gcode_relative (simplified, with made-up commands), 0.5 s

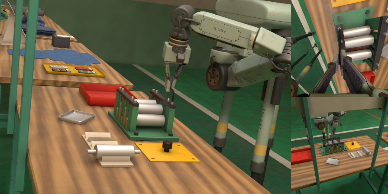R 494 88 160, -4 -18 -98, 97 -24 1, 3. Base. Camera 1220 1563 474, -39 -90 -22, -92 37 13

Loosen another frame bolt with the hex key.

G91 G1 X0.1 Y0.7 Z4.6 A0.0 B0.0 C0.0 S0.0
